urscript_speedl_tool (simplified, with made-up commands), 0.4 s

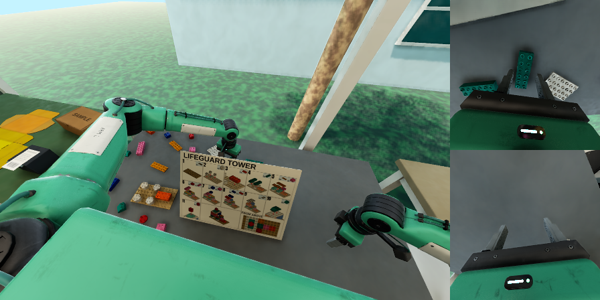R 393 592 134, 1 100 0, -74 1 -67, 80. L 17 623 487, 0 100 0, -85 0 53, 48. Base. Head 15 48. Camera 670, 0 74 67, 100 0 0

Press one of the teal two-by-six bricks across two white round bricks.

right: speedl(in_tool([0.000, 0.000, 0.000, 0.00, 0.00, 0.00]), a=5)
right: rq_move(70)
left: speedl(in_tool([-0.007, -0.009, 0.051, 0.02, -0.01, -0.03]), a=5)
left: rq_move(143)
set_base([0.000, 0.000, 0.000])
set_head([0.00, 0.00])
